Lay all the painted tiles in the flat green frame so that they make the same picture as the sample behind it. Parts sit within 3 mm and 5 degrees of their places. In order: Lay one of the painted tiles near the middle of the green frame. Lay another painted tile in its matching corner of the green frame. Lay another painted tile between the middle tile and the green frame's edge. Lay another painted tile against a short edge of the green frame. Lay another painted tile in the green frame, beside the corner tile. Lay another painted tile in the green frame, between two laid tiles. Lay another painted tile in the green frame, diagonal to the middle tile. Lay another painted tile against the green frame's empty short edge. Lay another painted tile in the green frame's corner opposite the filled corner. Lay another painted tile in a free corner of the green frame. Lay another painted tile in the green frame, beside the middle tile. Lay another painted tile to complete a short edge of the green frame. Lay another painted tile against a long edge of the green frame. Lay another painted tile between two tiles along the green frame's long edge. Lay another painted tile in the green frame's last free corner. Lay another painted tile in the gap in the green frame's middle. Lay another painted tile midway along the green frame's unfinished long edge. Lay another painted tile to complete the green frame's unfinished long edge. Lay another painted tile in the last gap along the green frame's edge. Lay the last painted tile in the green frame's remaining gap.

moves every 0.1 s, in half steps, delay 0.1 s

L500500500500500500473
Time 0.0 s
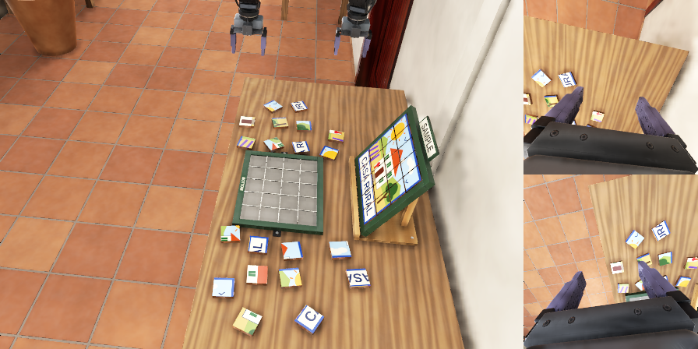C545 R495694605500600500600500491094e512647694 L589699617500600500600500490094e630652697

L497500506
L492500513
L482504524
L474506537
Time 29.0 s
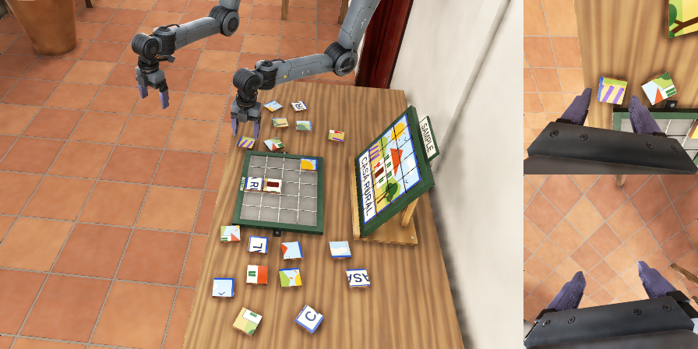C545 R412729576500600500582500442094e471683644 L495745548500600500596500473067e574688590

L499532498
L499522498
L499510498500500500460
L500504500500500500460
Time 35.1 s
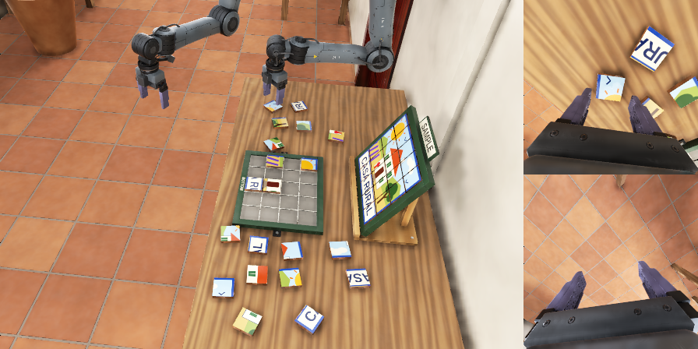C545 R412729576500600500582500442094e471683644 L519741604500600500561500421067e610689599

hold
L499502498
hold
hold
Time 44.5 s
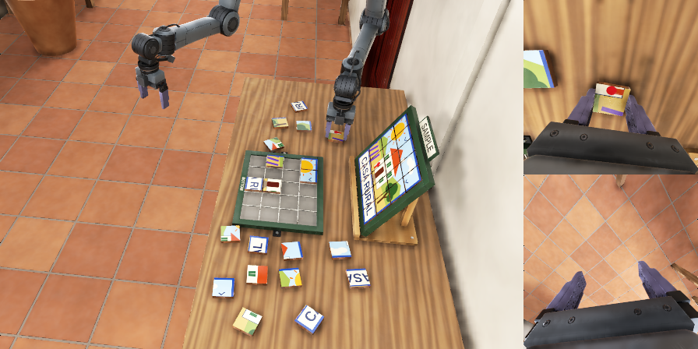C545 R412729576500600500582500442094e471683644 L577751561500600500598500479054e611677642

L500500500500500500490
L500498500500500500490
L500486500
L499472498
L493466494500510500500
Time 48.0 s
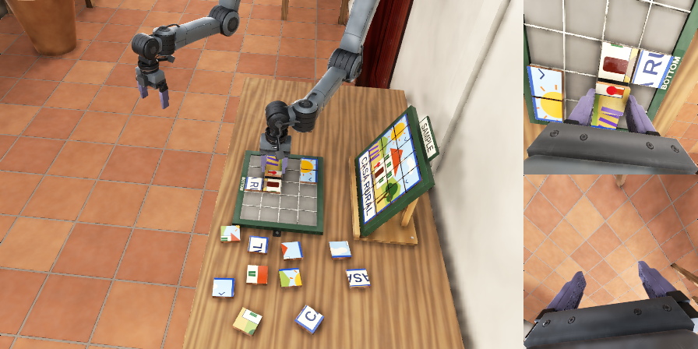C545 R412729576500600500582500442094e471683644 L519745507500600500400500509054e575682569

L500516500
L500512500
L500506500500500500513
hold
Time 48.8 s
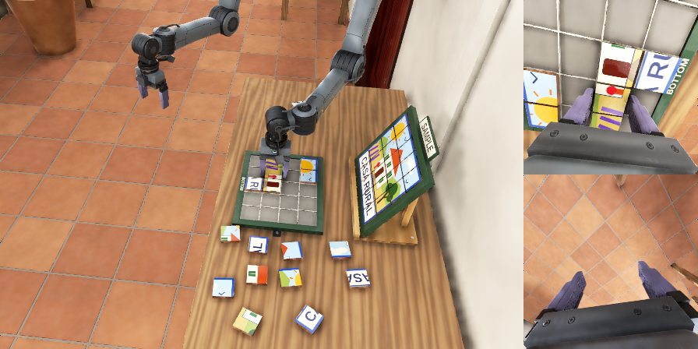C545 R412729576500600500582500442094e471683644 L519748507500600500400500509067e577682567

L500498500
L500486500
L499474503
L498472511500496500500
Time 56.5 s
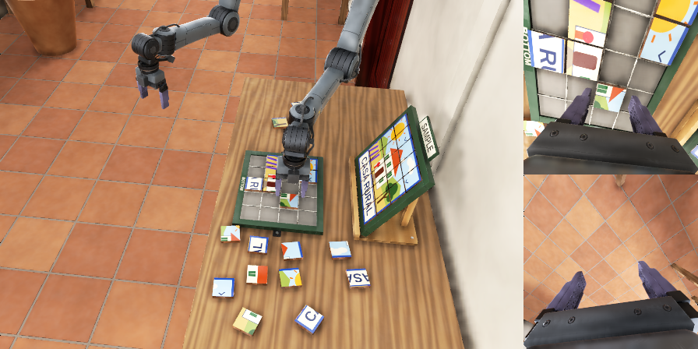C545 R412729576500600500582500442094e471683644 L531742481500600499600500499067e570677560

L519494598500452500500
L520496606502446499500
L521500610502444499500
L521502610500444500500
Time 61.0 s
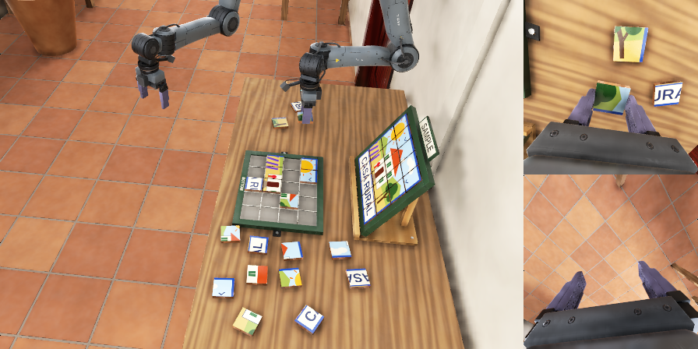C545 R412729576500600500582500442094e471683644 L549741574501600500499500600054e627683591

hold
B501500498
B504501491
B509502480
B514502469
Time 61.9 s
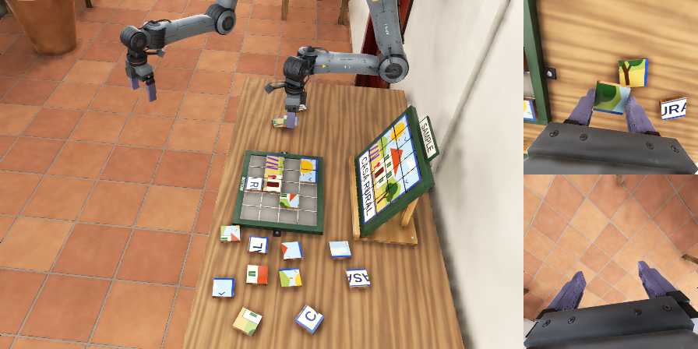C545 R396729591500600500570500429094e466683648 L530741565501600500517500599054e611683567

B532504431
B534504427
B536504425
B536504424
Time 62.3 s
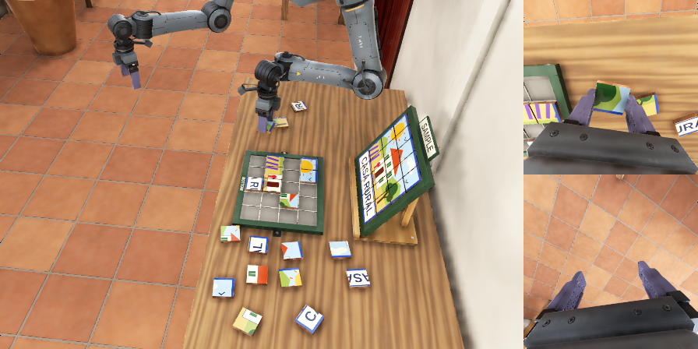C545 R382729611500600500555500416094e462683652 L509741559501600499536500593054e592683548

B536504423
B535504425
B534503428
B531503433
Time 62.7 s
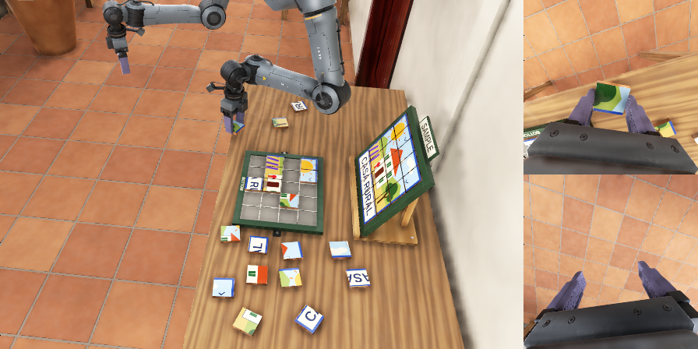C545 R370729637500600500534500406094e458683658 L481741557500600499557500582054e559683527

B529504438
B526504446
B522503454
B517502463
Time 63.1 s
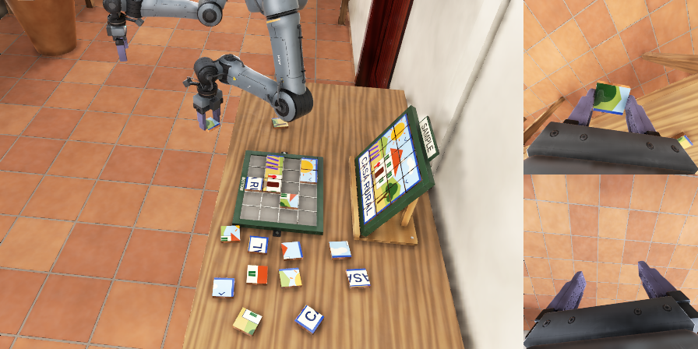C545 R365729661500600500514500401094e455683665 L458740560500600499572500569054e524683515

B512502472
B508501482
hold
hold
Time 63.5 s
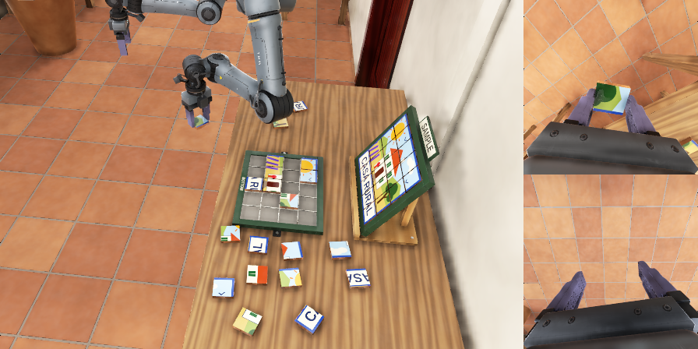C545 R365729669500600500508500400094e455683668 L451740563500600499576500565054e515683513

hold
hold
hold
hold
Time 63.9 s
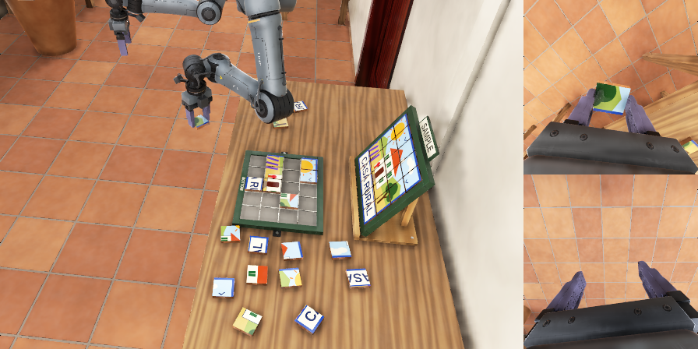C545 R365729669500600500508500400094e455683668 L452741563500600499576500565054e516683513

hold
E501500
E514500
E539500
E571499
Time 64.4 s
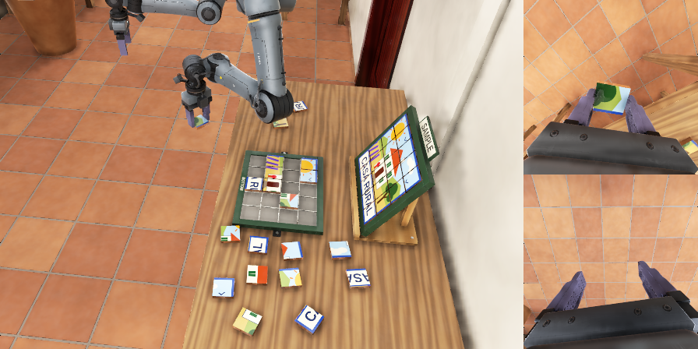C545 R365729669500600500508500400094e455683668 L452741563500600499576500565054e515683513

E602499
E626499
E640499
E642499
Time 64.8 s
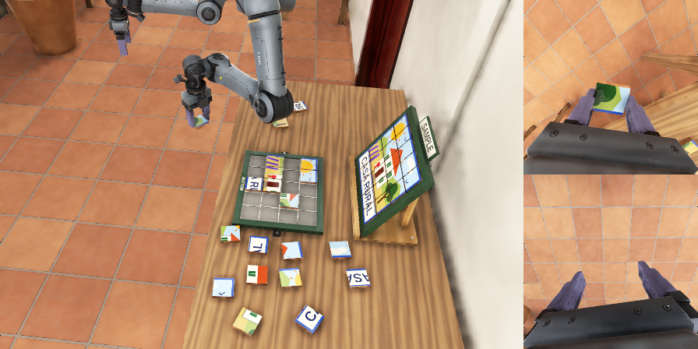C545 R365729669500600500508500400094e455683668 L452741563500600499576500565054e515683513

E632499
E610499
E579499
hold
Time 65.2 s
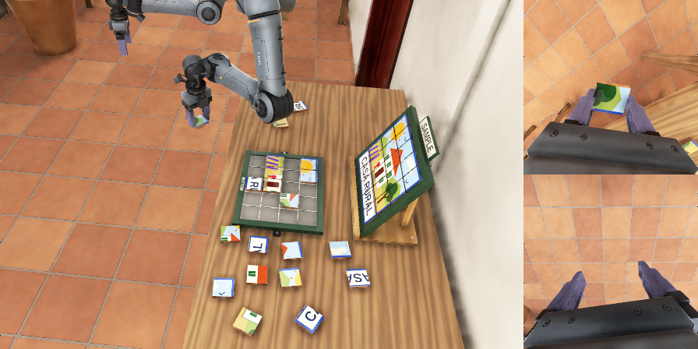C545 R365729669500600500508500400094e455683668 L452741563500600499576500565054e515683513

hold
hold
hold
hold
hold
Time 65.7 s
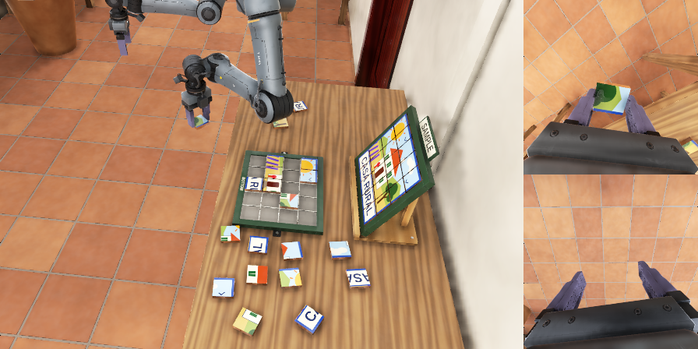C545 R365729669500600500508500400094e455683668 L452741563500600499576500565054e515683513

hold
L499500486500502500500
L497500468500504500500
L497500442500508500500
L494500416500512500500
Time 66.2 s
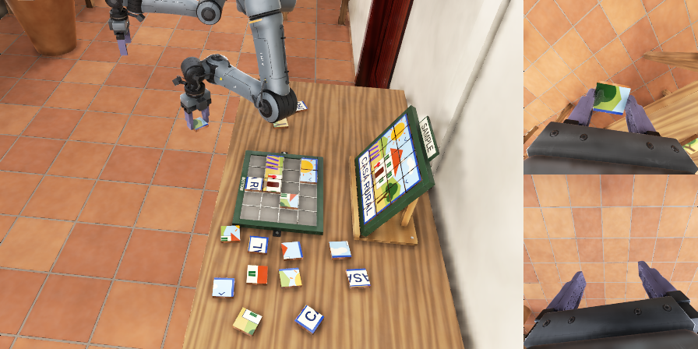C545 R365729669500600500508500400094e455683668 L451740556500600500578500562054e521683515

L491500398500516500500e557500551
L489500386498518500500e548504564
L491500380498518500500e524506562
L491500378498516500500
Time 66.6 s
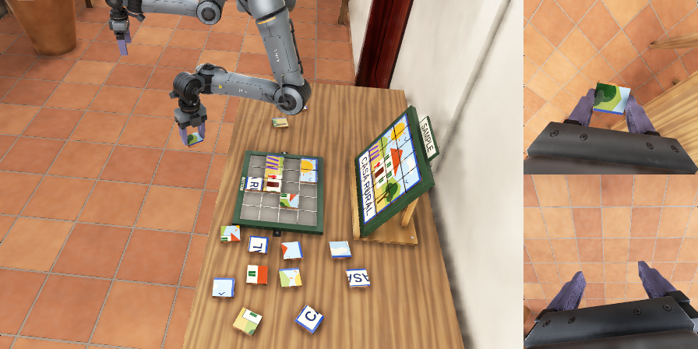C545 R365729669500600500508500400094e455683668 L449740531500600500586500552054e530683529

L489500381498516500500
L491502382498518500500
L503500381498518500500
L519500384498518500500
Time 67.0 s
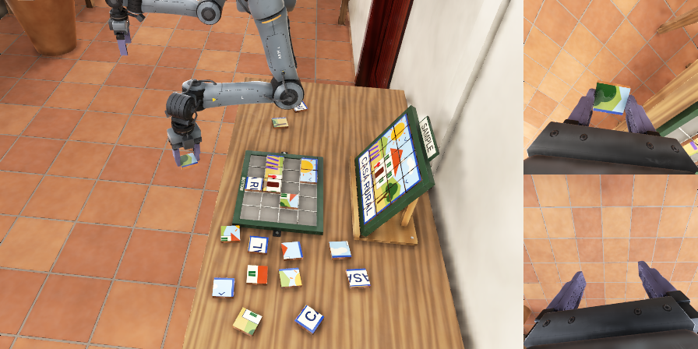C545 R365729669500600500508500400094e455683668 L449741505500600500592500540054e524687538

L540500392498518500500
L557500400498518500500
L574500411498518500500
L587500422500518498500
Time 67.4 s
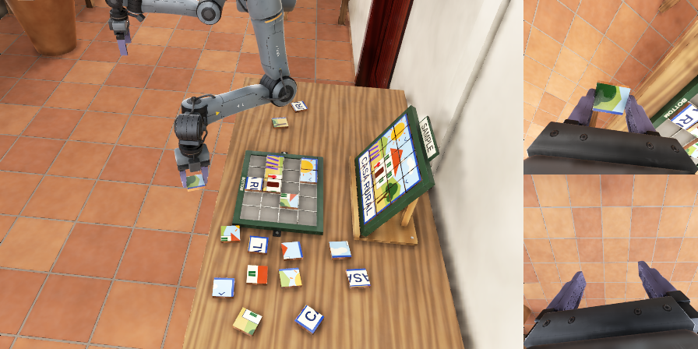C545 R365729669500600500508500400094e455683668 L461741483499600500596501527054e519688544

L596500435500518498500
L603498446498518500500
L609500460498518500500
L612500470500518498500e492502517
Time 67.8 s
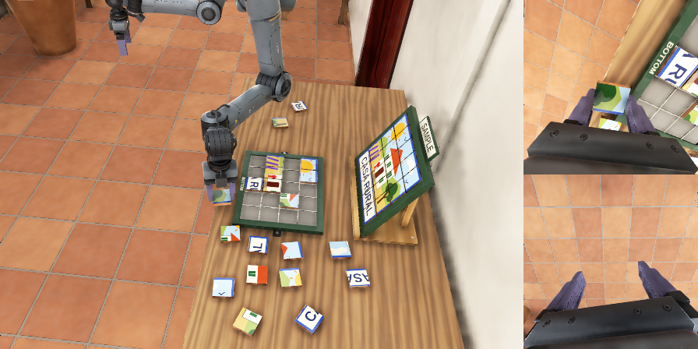C545 R365729669500600500508500400094e455683668 L484741470499600500599501513054e515689550

L614500473500516498500e491502511
L614500475500516500500e482502506
L615502479500518500500e480502498
L611504482500518498500
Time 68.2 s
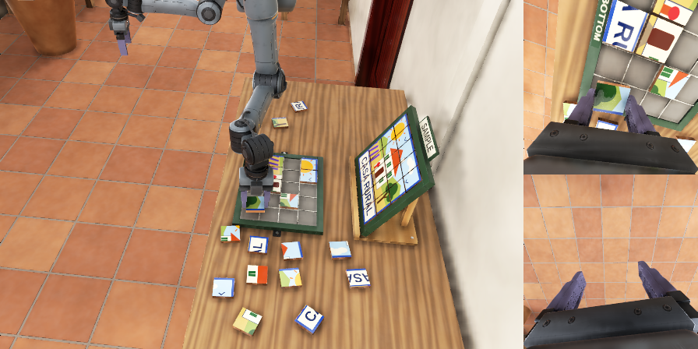C545 R365729669500600500508500400094e455683668 L507741466499600500600501502054e513689551

L595506485500514498500
L575508487500512500500
L547508492500508500500
L524508496
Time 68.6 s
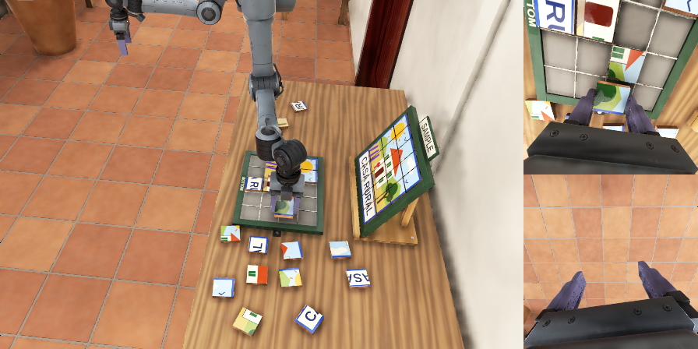C545 R365729669500600500508500400094e455683668 L527742463499600500600501491054e508690547

L510506497498502498500
L504504498
L500504500500500500500
hold
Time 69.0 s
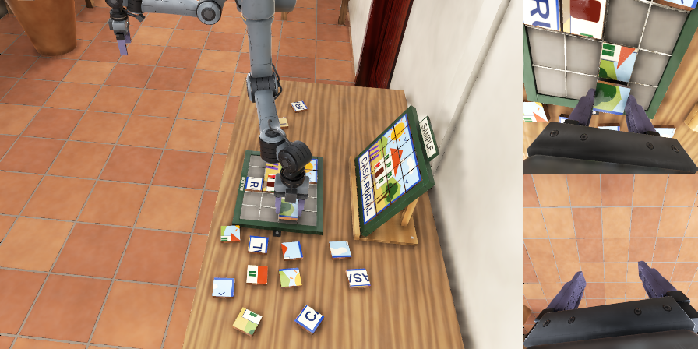C545 R365729669500600500508500400094e455683668 L529744462500600500600500490054e507690547

hold
L498500498
hold
hold
L500508500
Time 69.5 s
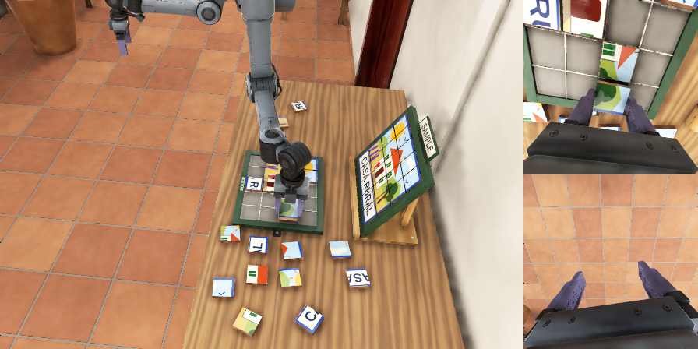C545 R365729669500600500508500400094e455683668 L529744462500600500600500490054e507690547

L500516500
L498516500500498500500
L500514502
L502512502
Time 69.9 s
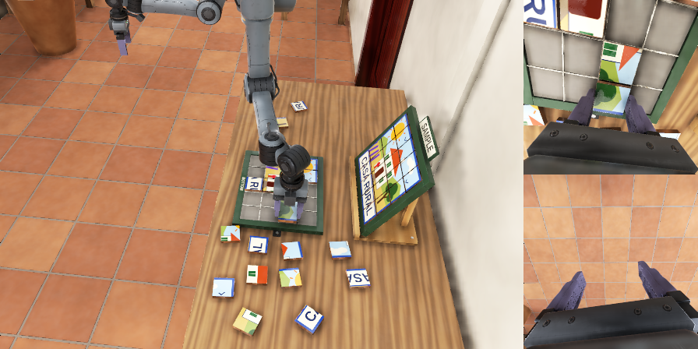C545 R365729669500600500508500400094e455683668 L529747462500600500600500491054e505690546

L500508500500500500513
hold
hold
hold
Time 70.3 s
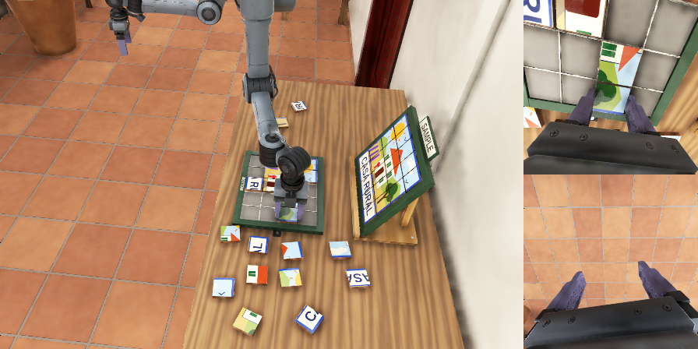C545 R365729669500600500508500400094e455683668 L529748462500600500600500491054e504690546

hold
hold
L500498500
L502486500
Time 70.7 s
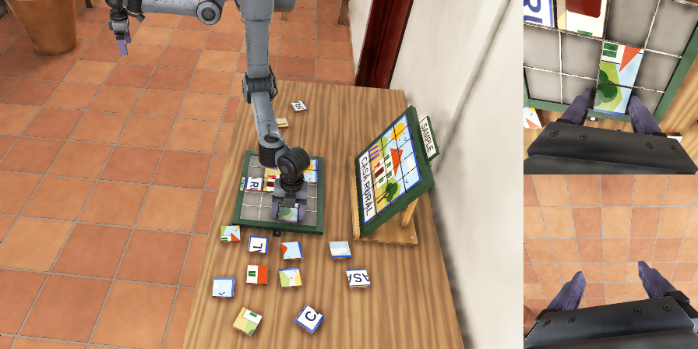C545 R365729669500600500508500400094e455683668 L529748462500600500600500491067e504690546

L500472500
L495472494500490500500
L491478487500478500500
L480482476500460500500
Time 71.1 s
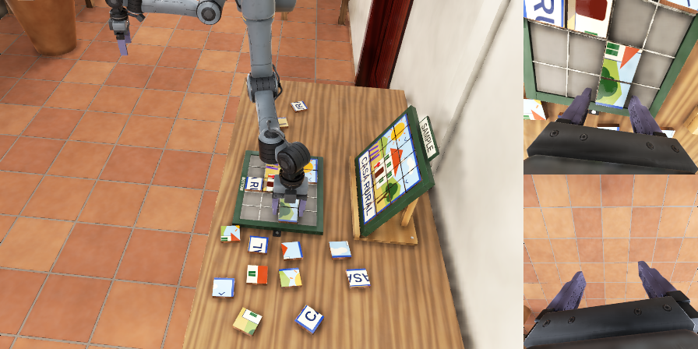C545 R365729669500600500508500400094e455683668 L528743461500600500600500499067e508690546

L471488467500442500500
L464492457500428502500
L462496453500420500500
L460498454500420500500
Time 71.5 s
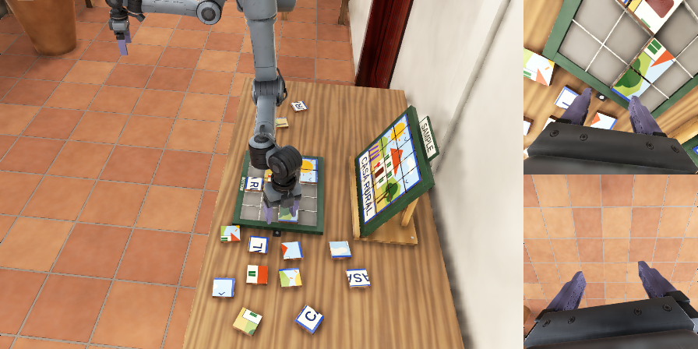C545 R365729669500600500508500400094e455683668 L520741452500600500586500550067e512689536

L460498454500418500500
L460500454500418500500
L462500453500420500500
L466500461500432502500
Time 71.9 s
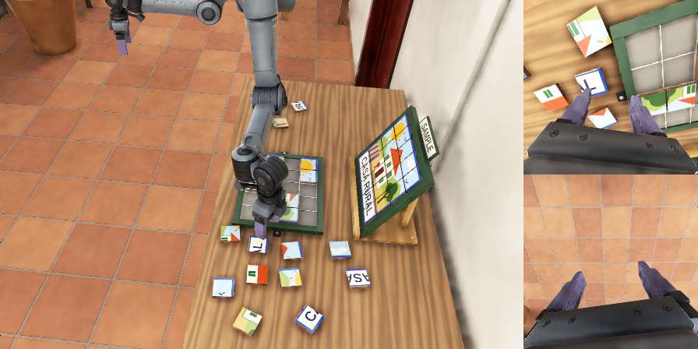C545 R365729669500600500508500400094e455683668 L512741443501600500547500588067e512687526

L473502468498446500500e473494470
L482504482500464500500e479498486
L489502491500482500500
L497500494498494500500
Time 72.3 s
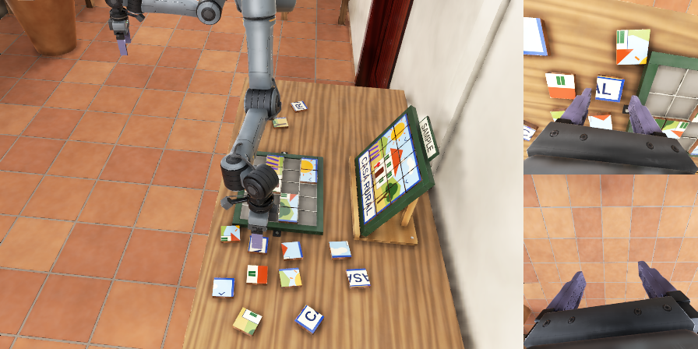C545 R365729669500600500508500400094e455683668 L507741437500600501512499599067e507686518

L500502498
L500504502500500500500
hold
hold
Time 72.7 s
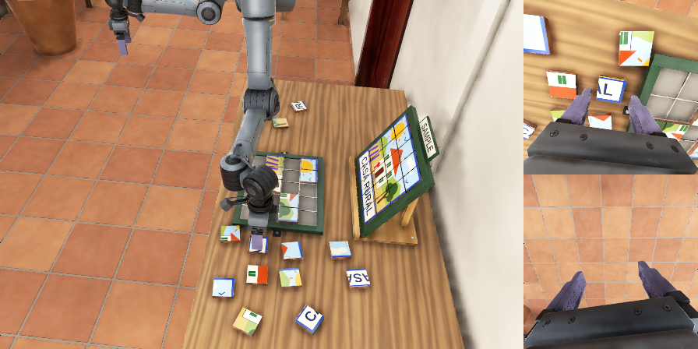C545 R365729669500600500508500400094e455683668 L507742437501600500511500599067e506686517

L500518500
L500536500500498500500
L498540502
L498532500
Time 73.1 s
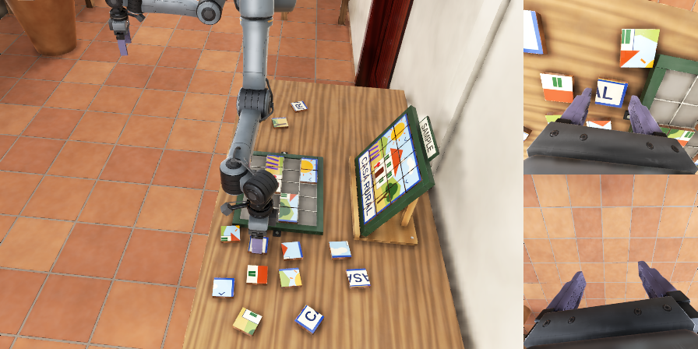C545 R365729669500600500508500400094e455683668 L507748437500600500510500600067e499686517

L500522500
L500512500500500500460
L502504500500500500460
L500500500500500500460
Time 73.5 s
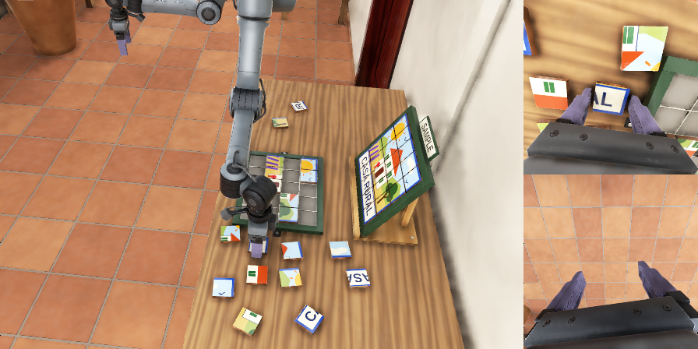C545 R365729669500600500508500400094e455683668 L507751437500600500510500600067e495686517

hold
hold
L500500500500500500460
L500500500500500500490
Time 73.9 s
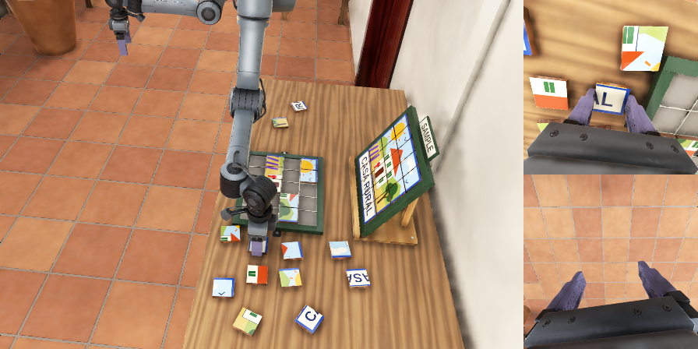C545 R365729669500600500508500400094e455683668 L507751437500600500510500600054e495686517

L500500500500500500490
L500498500500500500490
L500486500
L500474500500502500500
L502466502500512500500
L501464506500524500500
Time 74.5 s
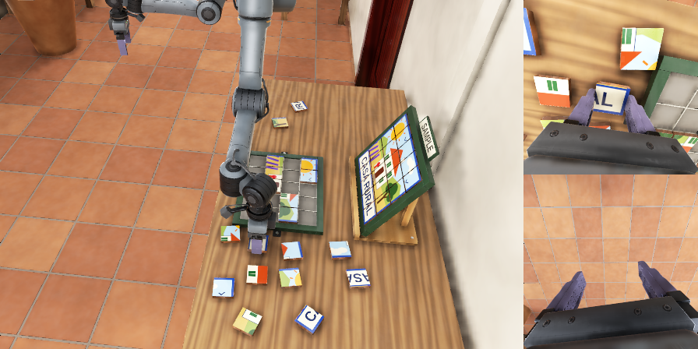C545 R365729669500600500508500400094e455683668 L507747437501600500512500599054e501686518

L497472514500544500500
L494480521500564500500
L492488527500578500500
L493492529500588502500
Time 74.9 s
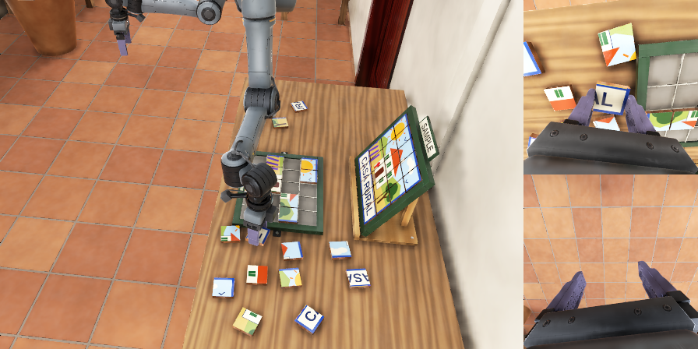C545 R365729669500600500508500400094e455683668 L506742440501600499542500591054e507687523

L495496529500590502500
L492498527500590500500
L492500527500590498500
L495500529500590500500
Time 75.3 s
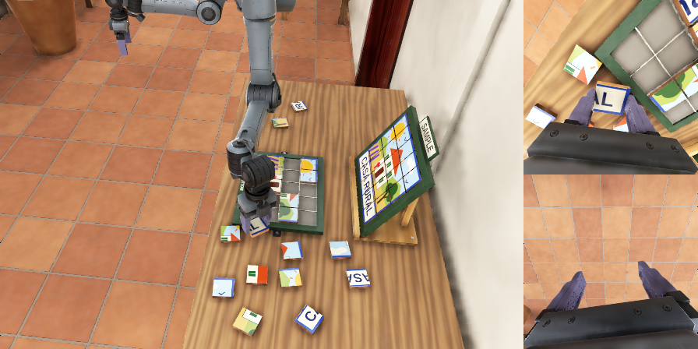C545 R365729669500600500508500400094e455683668 L504740446500600500591500542054e508689533

L495500529500590500500
L492500527500590500500
L492500527500590500500
L493500529500590500500
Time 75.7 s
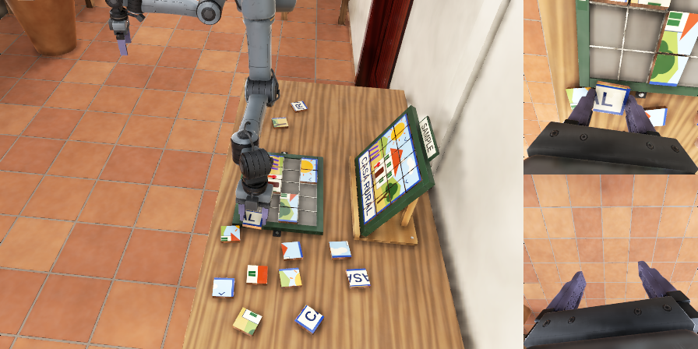C545 R365729669500600500508500400094e455683668 L503740453500600500594500465054e505690544

L493500529500590500500
L493500529500590500500
L493502529500590500500
L492504527500588500500
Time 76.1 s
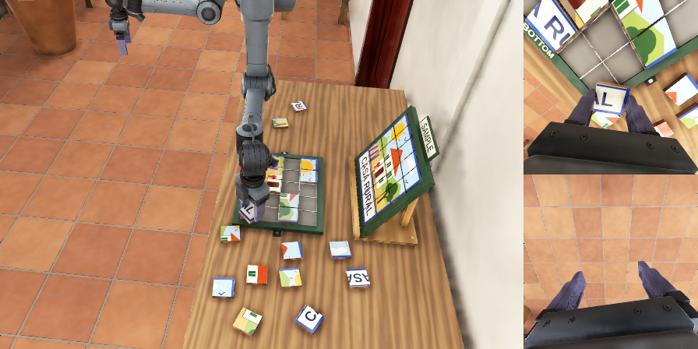C545 R365729669500600500508500400094e455683668 L501740459500600500556500417054e503690549

L494508523500576500500
L496510518500558500500
L497510512500538500500
L499508506500520500500
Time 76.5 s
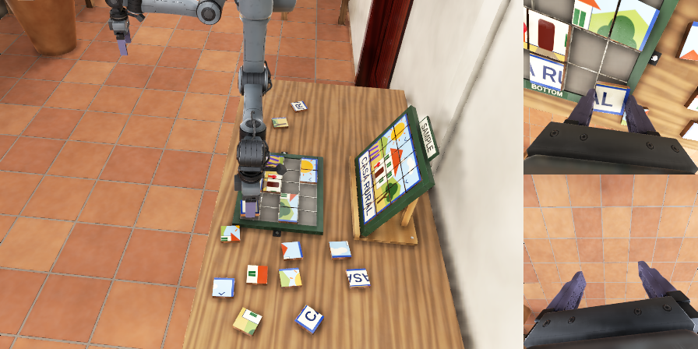C545 R365729669500600500508500400094e455683668 L500742465500600500497500400054e499690555

L500506502500508500500
L500504500500502500500
hold
hold
